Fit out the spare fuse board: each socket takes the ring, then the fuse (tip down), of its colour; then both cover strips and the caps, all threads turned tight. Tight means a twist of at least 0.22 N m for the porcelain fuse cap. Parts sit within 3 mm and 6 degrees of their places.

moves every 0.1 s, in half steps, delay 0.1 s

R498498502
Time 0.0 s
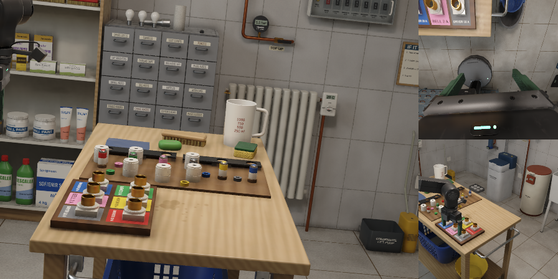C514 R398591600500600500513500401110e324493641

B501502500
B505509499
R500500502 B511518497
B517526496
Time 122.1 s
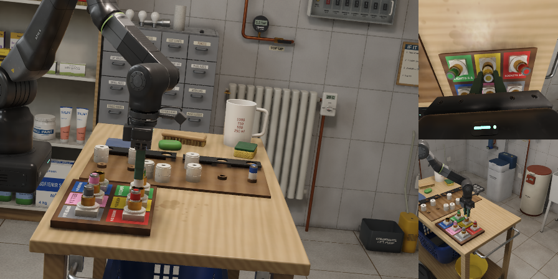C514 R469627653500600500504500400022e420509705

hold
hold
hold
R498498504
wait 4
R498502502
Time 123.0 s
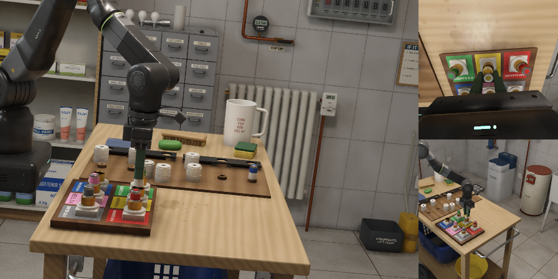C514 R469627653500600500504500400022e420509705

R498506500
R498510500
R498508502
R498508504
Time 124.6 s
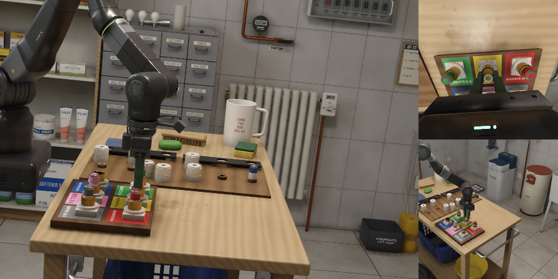C514 R469632653500600500505500400022e422512704

R498508502
R498500502500500500518
R498498502
hold
hold
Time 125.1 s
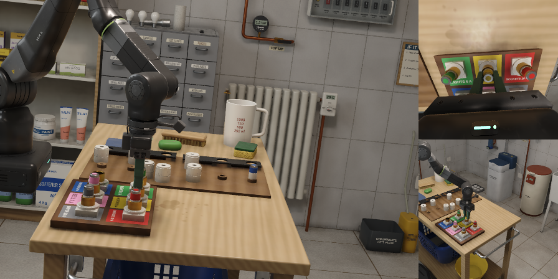C514 R469632653500600500505500400030e422511704

hold
hold
R498482502
R501466506
R518454522
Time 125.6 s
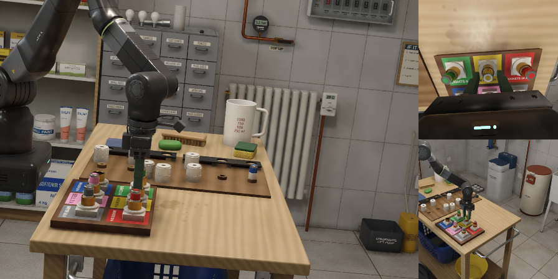C514 R469631653500600500505500400040e421511704

R538450542
R557460564
R568476576
R576488581
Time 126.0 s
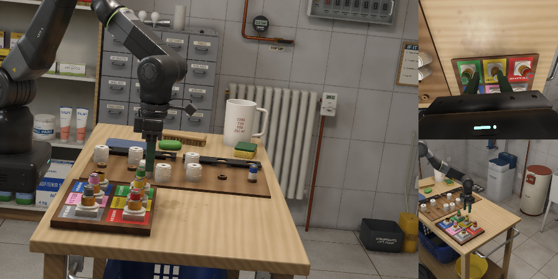C514 R477622661500600500505500400040e421508711

R576494583
R576496583
R574498582
R574498582
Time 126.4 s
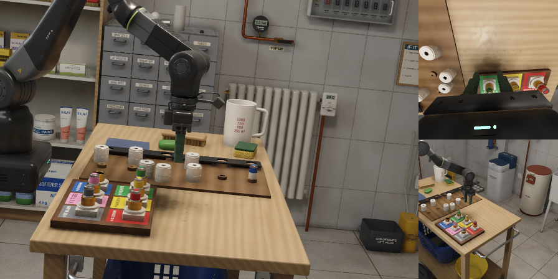C514 R493620678500600499505499400040e427510719

R574498580
R574500580
R576498581
R576498583
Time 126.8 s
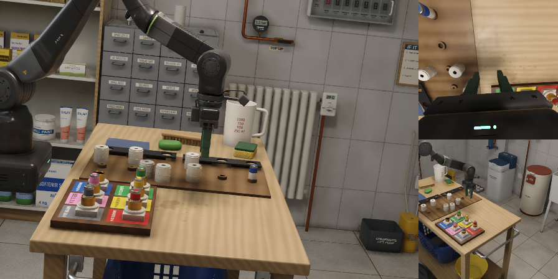C514 R510620695500600500505500400040e436515727

R574500580
R574504580
R574508580
R574516578
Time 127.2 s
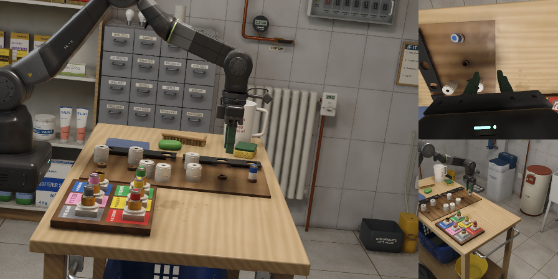C514 R526620713500600500505500400040e445523735

R571522574
R556534562
R539540546
R522536524
